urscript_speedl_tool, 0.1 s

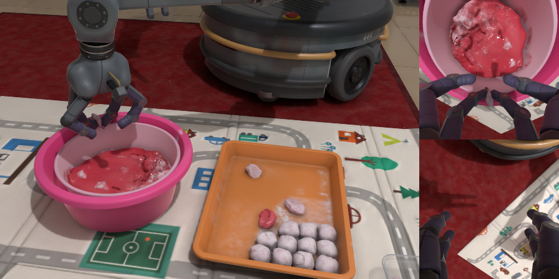R -185 313 1123, 0 100 0, 60 0 -80, 151, tips 22 -87 176, 22 87 176, -22 87 176, -22 -87 176. L -217 448 701, -12 98 14, -80 -1 -60, 47, tips 22 33 156, 22 -33 155, -22 -12 176, -22 11 176. Camera 593, 0 56 83, 100 -1 0

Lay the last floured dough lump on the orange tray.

speedl(in_tool([0.000, 0.000, 0.000, 0.00, 0.00, 0.00]), a=5) # right
rq_move(0) # right
set_thumb([0.000, 0.000, 0.000]) # right
set_index([0.000, 0.000, 0.000]) # right
set_middle([0.000, 0.000, 0.000]) # right
set_ring([0.000, 0.000, 0.000]) # right
speedl(in_tool([-0.009, 0.003, -0.036, 0.00, 0.00, 0.00]), a=5) # left
rq_move(175) # left
set_thumb([0.000, 0.000, 0.000]) # left
set_index([0.000, 0.000, 0.000]) # left
set_middle([0.000, 0.000, 0.000]) # left
set_ring([0.000, 0.000, 0.000]) # left
